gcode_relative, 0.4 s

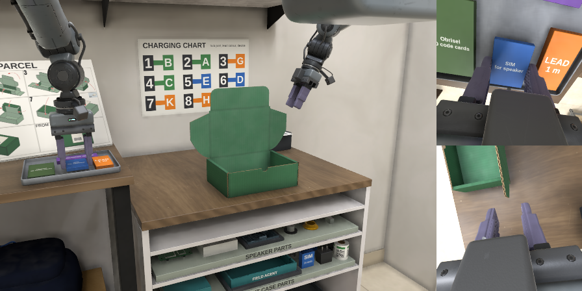R 504 -273 233, 4 47 -88, 99 -11 -1, 35. L 448 459 156, 0 0 -100, -8 -100 0, 49. Base. Camera -471 575 414, 84 -47 -25, -49 -87 -1

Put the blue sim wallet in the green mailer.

T2 G91 G1 X0.4 Y-74.2 Z21.7 A0.0 B0.0 C0.0 S47.5
